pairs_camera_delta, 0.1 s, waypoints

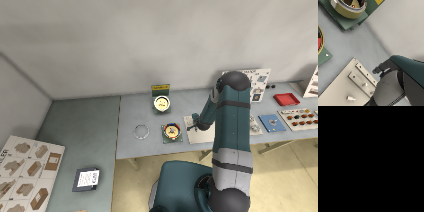R 274 131 983, 17 56 81, -5 -82 57, 72, tips 15 -12 123, 15 106 124, 7 44 74. Base. Head 14 55. Camera 1758, 0 -57 -82

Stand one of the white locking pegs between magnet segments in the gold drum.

position x=+4 y=-4 z=+5 rotation rx=+0.0 ry=-0.1 rz=+3.2 grip=-23 thumb thumb_x=+0 thumb_y=+17 thumb_z=+0 index index_x=+0 index_y=-16 index_z=+2 middle middle_x=+0 middle_y=+0 middle_z=+0 | base forward=+0 left=+0 turn_left=+0.0 | head pan=-0.8 tilt=-0.1
